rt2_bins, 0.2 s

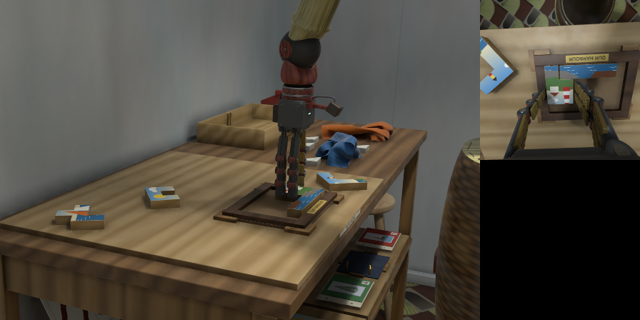R 528 -244 849, 0 0 -100, -1 100 0, 67. Base. Camera 107 974 1226, 39 -88 -25, -91 -41 2

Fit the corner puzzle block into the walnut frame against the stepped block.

0 128 128 134 128 128 128 125 128 128 128
